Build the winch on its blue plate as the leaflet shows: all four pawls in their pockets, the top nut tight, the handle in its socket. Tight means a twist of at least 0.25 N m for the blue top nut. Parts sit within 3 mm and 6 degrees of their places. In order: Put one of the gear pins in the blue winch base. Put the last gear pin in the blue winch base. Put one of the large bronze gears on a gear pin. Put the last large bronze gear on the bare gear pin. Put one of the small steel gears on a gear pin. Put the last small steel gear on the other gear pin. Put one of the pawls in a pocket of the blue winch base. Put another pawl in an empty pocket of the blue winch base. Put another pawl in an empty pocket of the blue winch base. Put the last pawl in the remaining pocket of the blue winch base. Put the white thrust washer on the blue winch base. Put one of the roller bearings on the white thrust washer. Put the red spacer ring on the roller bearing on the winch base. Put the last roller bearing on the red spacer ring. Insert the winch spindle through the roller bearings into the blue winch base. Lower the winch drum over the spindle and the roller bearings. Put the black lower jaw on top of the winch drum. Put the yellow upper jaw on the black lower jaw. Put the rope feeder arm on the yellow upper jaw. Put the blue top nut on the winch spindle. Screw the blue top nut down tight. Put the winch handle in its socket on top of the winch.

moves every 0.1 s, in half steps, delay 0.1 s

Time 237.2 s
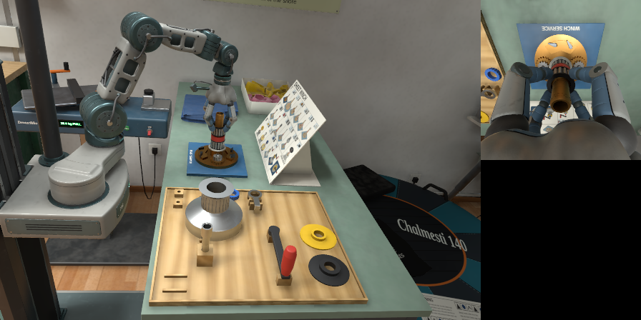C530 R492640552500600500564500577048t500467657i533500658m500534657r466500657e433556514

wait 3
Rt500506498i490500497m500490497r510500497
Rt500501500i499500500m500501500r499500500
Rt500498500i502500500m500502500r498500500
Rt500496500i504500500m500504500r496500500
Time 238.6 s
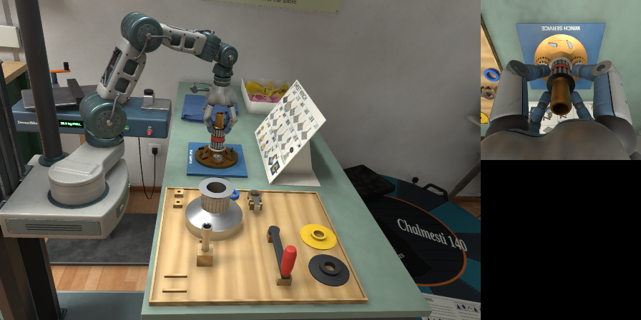C530 R492640552500600500564500577059t500461657i539500658m500539657r460500658e433556514

R500446500
R502422499
R500414496t500505500i494500500m500495500r506500500
R502418475
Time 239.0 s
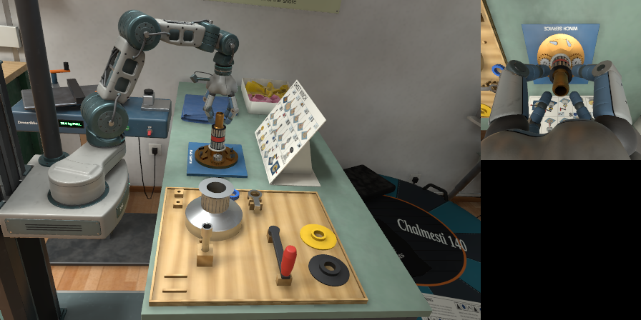C530 R492628552501600500564500577059t500461657i540500658m500539657r460500658e432555512

R504430450t500510500i489500500m500490500r511500500
R508450420t500502500i495500499m500497500r504500499
R509470397t500506498i490500496m500491497r510500497e479486461
R506486386t500505500i496500500m500495500r505500500e474488461
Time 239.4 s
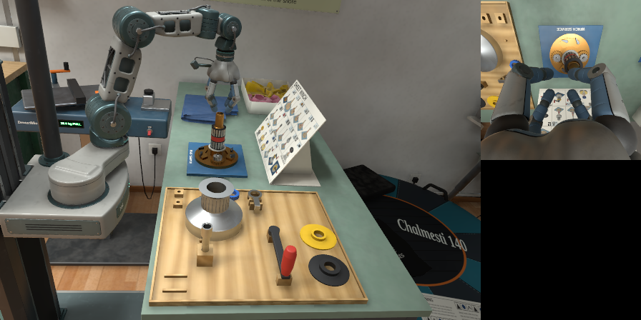C530 R493616540501600500564499577044t500468657i530500658m500532657r469500657e430552506

R504494385t500504501m500496501e473488464
R503500383t500502501e477490468
R501502384t500503499i495500499m500496499r505500499
R501504384t500501500i499500500m500499500r499500500
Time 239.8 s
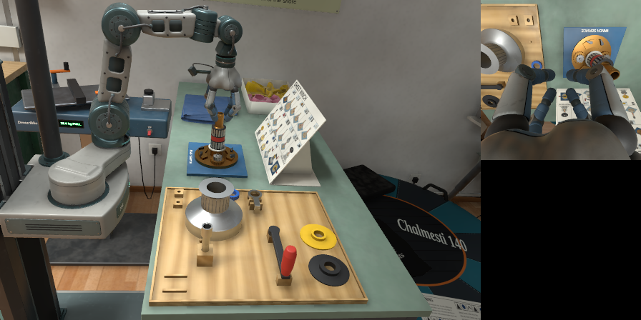C530 R493615513501600501564499577035t500473657i526500658m500527658r474500657e423549497

R501506384r499500500
R501508384
R501508384
R501508384i501500500
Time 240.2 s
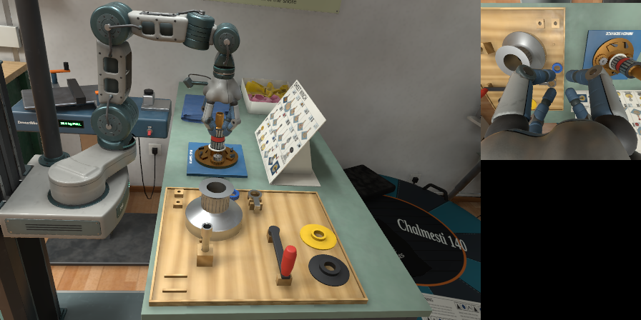C530 R493616489501600501564499577034t500473658i526500657m500526657r474500657e421548493

R501510384
R501510384
R499512384
R499516384
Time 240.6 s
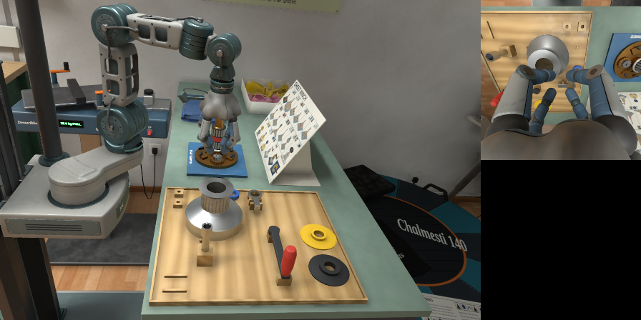C530 R493618468500600501564499577034t500473658i526500657m500526657r474500657e424548490

R499520384
R500524386
R501528388
R498538392
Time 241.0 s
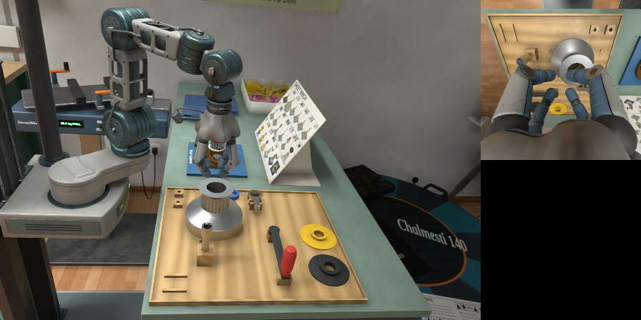C530 R493623442500600501564499577034t500473658i526500657m500526657r474500657e434548482

R498546396
R497556409
R499560428
R497556453
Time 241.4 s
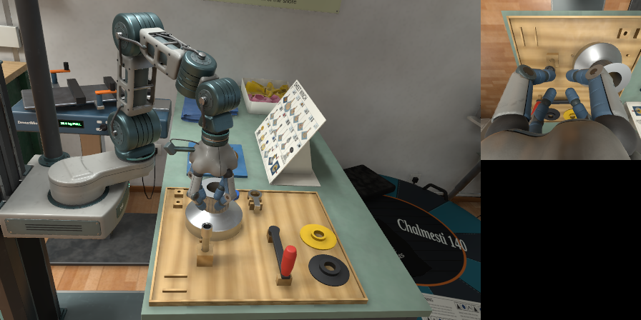C530 R492634423500600501564499577034t500473658i526500657m500526657r474500657e443549471

R498544475e517512484
R500524489
hold
hold
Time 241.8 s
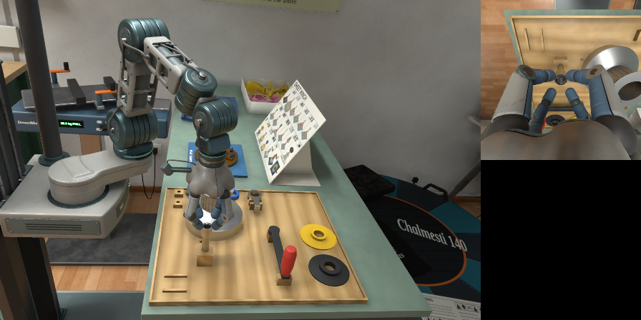C530 R492640419500600500564500577034t500473658i526500657m500526657r474500657e445551468

R501500502
hold
R501510502
R502528499
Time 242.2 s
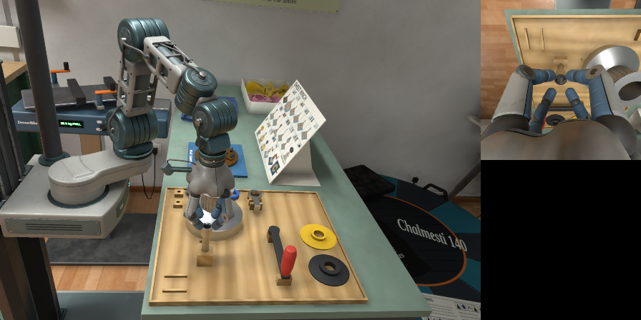C530 R492640419500600500564500577034t500473658i526500657m500526657r474500657e445551469

R500536500
R501532502
R501520502
hold
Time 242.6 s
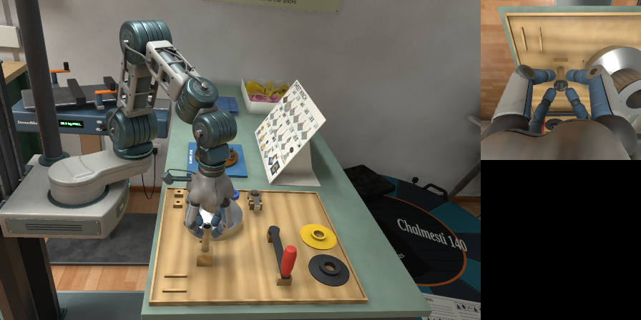C530 R492647419500600500564500577034t500473658i526500657m500526657r474500657e447552467

hold
hold
Rt500506500i495500500m500495500r504500500
hold
Rt500506500i495500500m500495500r505500500
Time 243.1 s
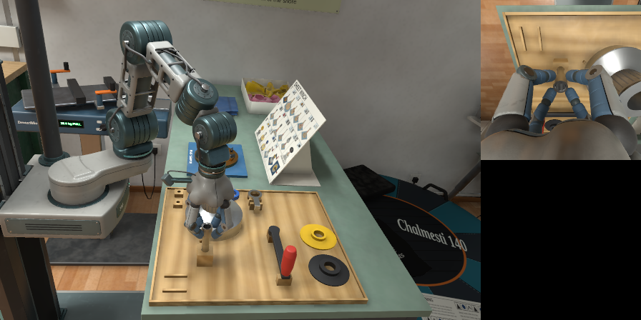C530 R492647419500600500564500577029t500476658i525500657m500524658r475500657e447552467

Rt500506500i495500500m500495500r505500500
Rt500501500i495500500m500498500r505500500
Ri500500499m500500499r505500500
Rt500507497i492500496m500491496r507500497
R500502500t500513494i484500492m500483492r514500492
Rt500514493i480500490m500480490r517500490
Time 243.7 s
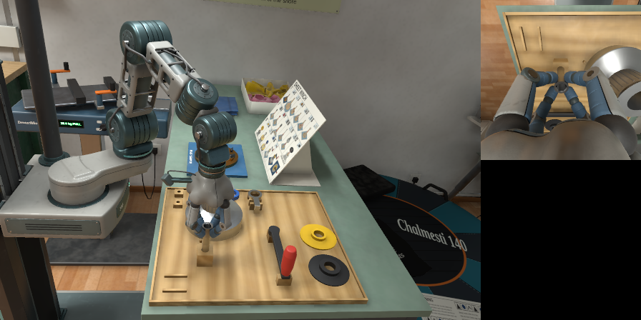C530 R492647419500600500564500577022t500480658i521500657m500521657r480500658e447552467

Rt500511495i484500493m500484493r513500493
Ri485500493
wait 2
R499476498
R500454500
R500440500t500511495i484500492m500483492r514500493
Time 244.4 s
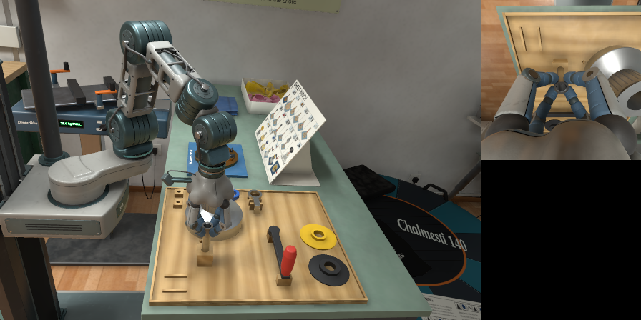C530 R492646419500600500564500577021t500481658i520500657m500521658r480500657e447552467

R498436505t500512494i483500491m500482491r515500492
R496430521t500513494i481500490m500480490r517500491
R494424542t500514492i479500488m500478488r519500489
R492416560t500514493i479500489
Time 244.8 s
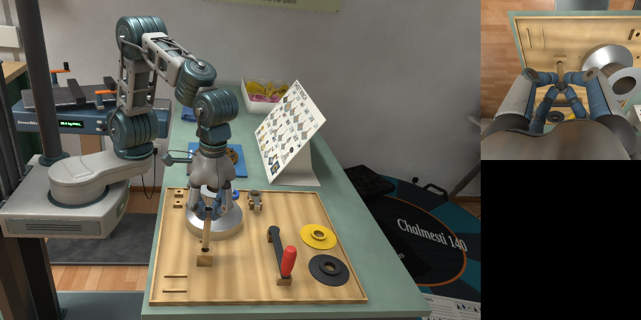C530 R492631422500600500564500577020t500481658i520500657m500520658r481500657e441549474

R490412572
R490418585r519500490
R491428594
R494440601
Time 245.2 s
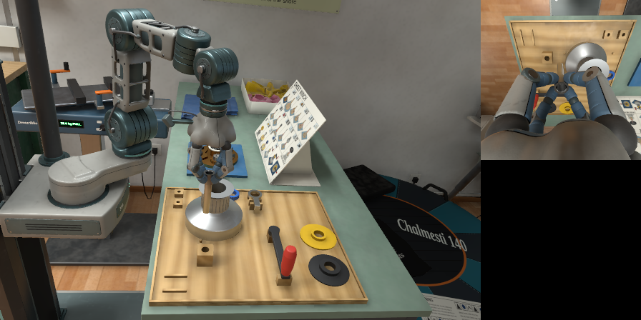C530 R490614438501600499564500577020t500481657i520500657m500520657r481500657e431548484

R497448606
R496456611
R498462615
R498466615
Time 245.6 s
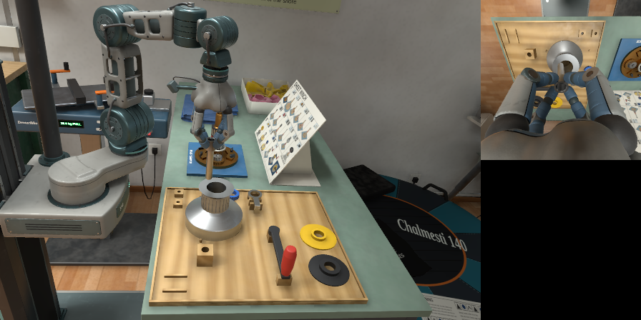C530 R489604457501600500564500577020t500481657i520500657m500520657r481500657e425548489

R501470616
R501472616
R500474618
R500476620
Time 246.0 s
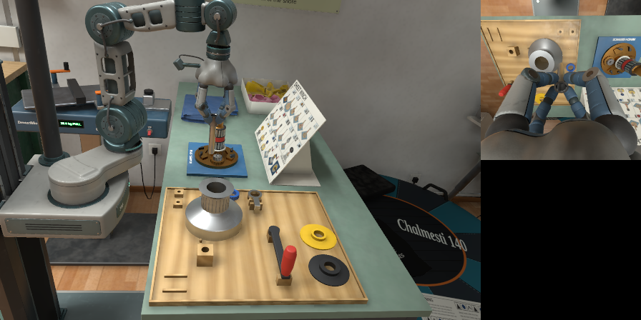C530 R489597484500600499564500577020t500481657i520500657m500520657r481500657e419548492

R502480619
R502482619
R502482619e524506531
R503484621
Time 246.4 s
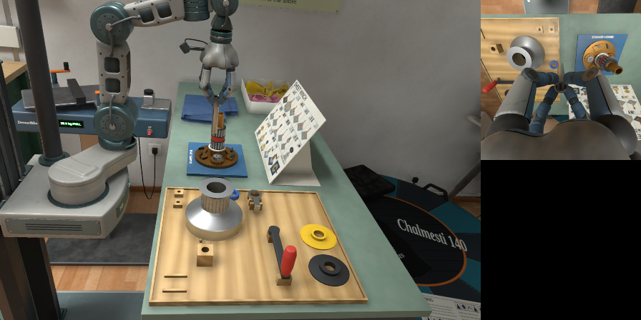C530 R489594505500600499564501577020t500481657i520500657m500520657r481500657e421548494

R503488621
R505492620
R504498618
R506506613
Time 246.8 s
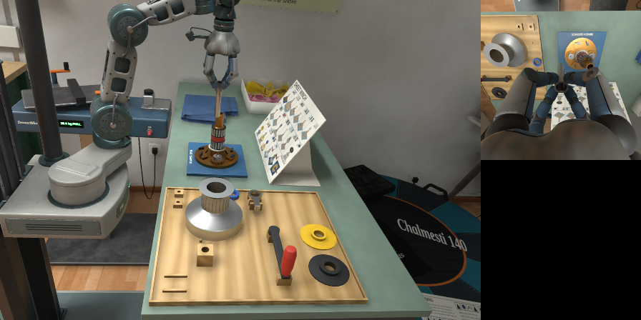C530 R490591532500600499564501577020t500481657i520500657m500520657r481500657e431551504

R507514600
R507524571
R509528544m501478488
R504518520m501478488
